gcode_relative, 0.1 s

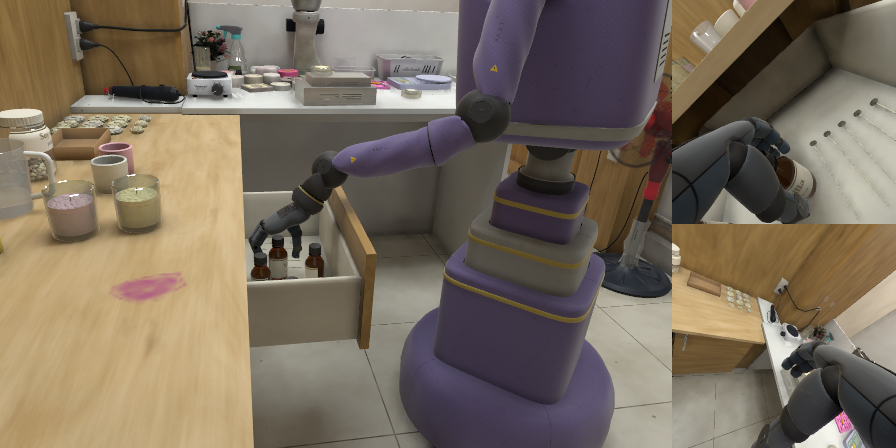R 406 77 550, 0 0 -100, 100 0 0, 83, tips 17 -11 104, 26 92 107, 7 92 107. L 367 542 57, 0 0 -100, -60 -80 0, 54, tips 16 -5 106, 26 -75 107, 7 -75 107. Camera -223 1226 544, 50 -76 -42, -82 -57 4

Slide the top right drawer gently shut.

T2 G91 G1 X0.2 Y0.2 Z4.0 A0.0 B0.0 C0.0 S53.9
